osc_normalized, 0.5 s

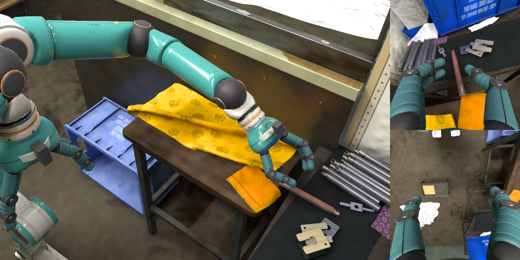R 432 80 256, 0 0 -100, 0 100 0, 126, tips 0 -75 146, 12 74 147, -12 74 147. L 705 497 77, 85 -3 -53, -19 -95 -25, 37, tips 0 27 146, 12 -26 146, -12 -26 146. Camera 839 -62 778, -42 54 -73, 80 60 0

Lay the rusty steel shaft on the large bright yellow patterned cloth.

[0.000, 0.001, 0.000, 0.000, 0.000, 0.000, -1.00, 0.000, 0.000, 0.000, 0.000, 0.000, 0.000, 0.000, 0.000, 0.000, 0.019, 0.001, -0.006, 0.005, -0.022, -0.011, 0.44, 0.000, -0.012, 0.000, 0.000, 0.000, 0.000, 0.000, 0.000, 0.000]
